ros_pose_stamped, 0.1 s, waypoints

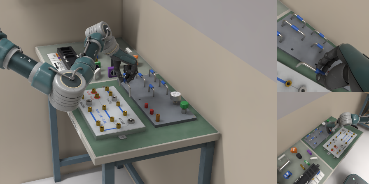R 582 -110 94, 0 0 -100, 100 -2 0, 7, tips 15 35 124, 24 56 126, 6 57 125, -10 40 59, -21 40 53. Base. Camera 9 -1581 840, 35 82 -45, 92 -38 2
pose: {position: {x: 0.5822, y: -0.1095, z: 0.0939}, orientation: {x: 0.714, y: 0.700, z: -0.001, w: 0.001}}
gripper: {position: 0.0068}
thumb: {thumb_x: 0.0151, thumb_y: 0.0349, thumb_z: 0.1242}
index: {index_x: 0.0242, index_y: 0.0564, index_z: 0.1257}
middle: {middle_x: 0.0062, middle_y: 0.0570, middle_z: 0.1249}
ring: {ring_x: -0.0096, ring_y: 0.0402, ring_z: 0.0588}
little: {little_x: -0.0213, little_y: 0.0403, little_z: 0.0534}
base: {forward: 0.0000, left: 0.0000, turn_left: 0.000}

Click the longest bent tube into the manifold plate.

pose: {position: {x: 0.5385, y: -0.1383, z: 0.0943}, orientation: {x: 0.713, y: 0.701, z: 0.000, w: -0.003}}
gripper: {position: 0.0000}
thumb: {thumb_x: 0.0171, thumb_y: 0.0512, thumb_z: 0.1184}
index: {index_x: 0.0222, index_y: 0.0474, index_z: 0.1225}
middle: {middle_x: 0.0057, middle_y: 0.0501, middle_z: 0.1218}
ring: {ring_x: -0.0097, ring_y: 0.0409, ring_z: 0.0572}
little: {little_x: -0.0211, little_y: 0.0408, little_z: 0.0525}
base: {forward: 0.0000, left: -0.0005, turn_left: 0.000}
